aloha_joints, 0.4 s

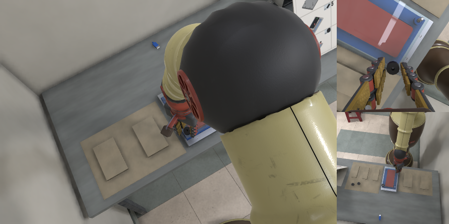R joints 33 19 41 94 1 26 52, 459 -274 68, 0 0 -100, -100 -7 0, 32. Torso joints 330. Base. Camera 236 -27 900, 33 -29 -90, -82 -55 -13
[0.572, 0.327, 0.711, 1.647, 0.009, 0.456, 0.916, 0.24, 0.330, 0.000, 0.000, 0.000]

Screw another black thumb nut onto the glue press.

[0.570, 0.326, 0.710, 1.648, -0.002, 0.460, 0.021, 0.24, 0.330, 0.000, 0.000, 0.000]
